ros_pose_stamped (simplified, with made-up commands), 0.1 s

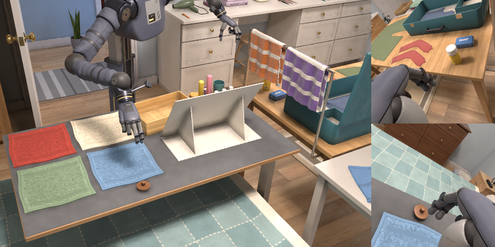R 473 -645 150, 15 -2 -99, 73 -67 13, 56, tips 15 11 124, 24 82 125, 6 82 125, -10 41 66, -22 39 59. L 399 351 223, 8 -16 -98, -98 -18 -5, 78, tips 15 0 124, 24 -93 126, 6 -93 125, -10 -40 66, -21 -39 59. Base. Camera 1239 -1654 1004, -41 74 -53, 87 50 3
right_pose: {position: {x: 0.4730, y: -0.6448, z: 0.1503}, orientation: {x: 0.912, y: 0.402, z: 0.064, w: 0.041}}
right_gripper: {position: 0.0563}
right_thumb: {thumb_x: 0.0151, thumb_y: 0.0108, thumb_z: 0.1244}
right_index: {index_x: 0.0242, index_y: 0.0820, index_z: 0.1251}
right_middle: {middle_x: 0.0062, middle_y: 0.0823, middle_z: 0.1252}
right_ring: {ring_x: -0.0099, ring_y: 0.0406, ring_z: 0.0663}
right_little: {little_x: -0.0215, little_y: 0.0393, little_z: 0.0594}
left_pose: {position: {x: 0.3990, y: 0.3509, z: 0.2229}, orientation: {x: 0.763, y: -0.640, z: 0.084, w: 0.035}}
left_gripper: {position: 0.0777}
left_thumb: {thumb_x: 0.0149, thumb_y: -0.0004, thumb_z: 0.1243}
left_index: {index_x: 0.0241, index_y: -0.0930, index_z: 0.1256}
left_middle: {middle_x: 0.0063, middle_y: -0.0932, middle_z: 0.1253}
left_ring: {ring_x: -0.0098, ring_y: -0.0400, ring_z: 0.0660}
left_little: {little_x: -0.0211, little_y: -0.0386, little_z: 0.0595}
base: {forward: 0.0000, left: 0.0000, turn_left: 0.000}

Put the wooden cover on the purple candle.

right_pose: {position: {x: 0.5042, y: -0.6783, z: 0.1522}, orientation: {x: 0.920, y: 0.382, z: 0.063, w: 0.050}}
right_gripper: {position: 0.0567}
right_thumb: {thumb_x: 0.0152, thumb_y: 0.0108, thumb_z: 0.1244}
right_index: {index_x: 0.0242, index_y: 0.0822, index_z: 0.1251}
right_middle: {middle_x: 0.0063, middle_y: 0.0826, middle_z: 0.1253}
right_ring: {ring_x: -0.0099, ring_y: 0.0406, ring_z: 0.0665}
right_little: {little_x: -0.0214, little_y: 0.0393, little_z: 0.0594}
left_pose: {position: {x: 0.3991, y: 0.3511, z: 0.2227}, orientation: {x: 0.763, y: -0.640, z: 0.084, w: 0.035}}
left_gripper: {position: 0.0778}
left_thumb: {thumb_x: 0.0150, thumb_y: -0.0005, thumb_z: 0.1243}
left_index: {index_x: 0.0241, index_y: -0.0931, index_z: 0.1256}
left_middle: {middle_x: 0.0062, middle_y: -0.0934, middle_z: 0.1253}
left_ring: {ring_x: -0.0098, ring_y: -0.0399, ring_z: 0.0660}
left_little: {little_x: -0.0208, little_y: -0.0386, little_z: 0.0595}
